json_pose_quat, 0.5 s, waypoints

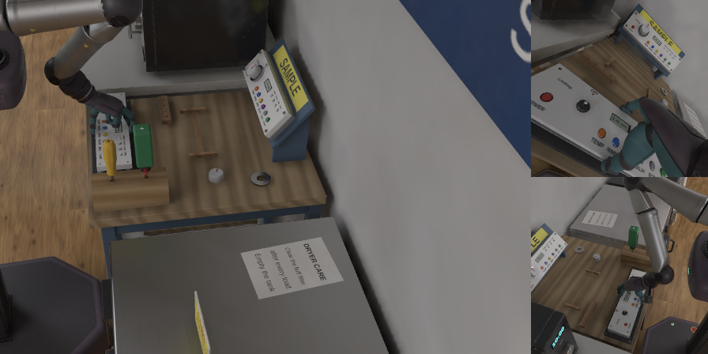R 351 85 43, 0 -2 -100, 100 -6 0, 90, tips 15 -5 124, 24 101 126, 6 98 125, -10 43 56, -22 42 51. Base. Camera 297 -1507 1209, 24 72 -65, 96 -27 5
{"arm": {"position": [0.351, 0.085, 0.043], "rotation": [0.008, 0.729, 0.684, -0.005], "gripper": 0.090, "thumb": [0.015, -0.005, 0.124], "index": [0.024, 0.101, 0.126], "middle": [0.006, 0.098, 0.125], "ring": [-0.010, 0.043, 0.056], "little": [-0.022, 0.042, 0.051]}, "base": [0.000, 0.000, 0.000]}

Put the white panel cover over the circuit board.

{"arm": {"position": [0.351, 0.086, 0.040], "rotation": [0.007, 0.729, 0.684, -0.006], "gripper": 0.075, "thumb": [0.015, 0.004, 0.125], "index": [0.024, 0.098, 0.127], "middle": [0.006, 0.093, 0.125], "ring": [-0.010, 0.042, 0.056]}}
